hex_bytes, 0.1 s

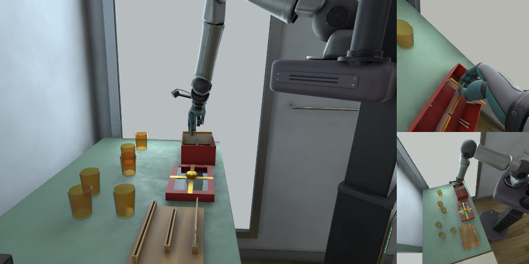R -19 310 1069, -2 99 -13, -13 13 98, 0, tips 16 41 124, 22 55 123, 4 54 121, -10 40 66, -22 39 60. Base. Camera 1210, 1 28 96, 100 -3 0

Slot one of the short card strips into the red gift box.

7FE80F866800800800FFF800800800800800800800800800800800800800800800800800800
